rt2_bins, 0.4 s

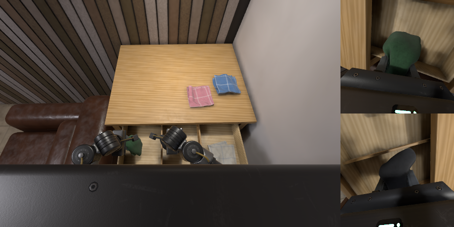R 335 1 837, 19 7 -98, 98 1 19, 41. L 342 223 837, 30 -5 -95, -95 -2 -30, 41. Base. Head 0 62. Camera 115 0 1577, 47 0 -88, 0 -100 0

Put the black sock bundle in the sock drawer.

0 128 128 128 128 128 128 161 128 128 128 128 128 128 160 128 128 128 128 128
